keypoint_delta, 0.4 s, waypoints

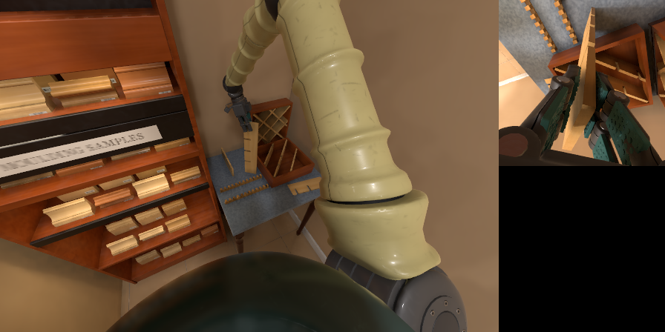R -8 504 768, 30 95 -7, 25 -1 97, 16. Base. Head -25 46. Camera 1688, 0 72 69, 100 0 0

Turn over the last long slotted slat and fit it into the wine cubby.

R569494484395508525395508525 B500500500
